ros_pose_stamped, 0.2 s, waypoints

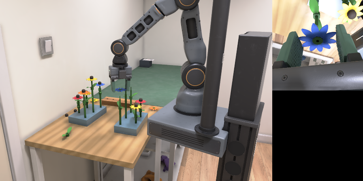R 357 138 218, 0 1 -100, -65 -76 -1, 56. Base. Camera -246 964 544, 50 -81 -31, -85 -53 1
pose: {position: {x: 0.3565, y: 0.1382, z: 0.2182}, orientation: {x: -0.937, y: 0.348, z: 0.002, w: 0.004}}
gripper: {position: 0.0558}
base: {forward: 0.0000, left: 0.0000, turn_left: 0.000}

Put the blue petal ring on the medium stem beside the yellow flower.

pose: {position: {x: 0.3552, y: 0.1418, z: 0.2135}, orientation: {x: -0.937, y: 0.348, z: 0.002, w: 0.004}}
gripper: {position: 0.0504}
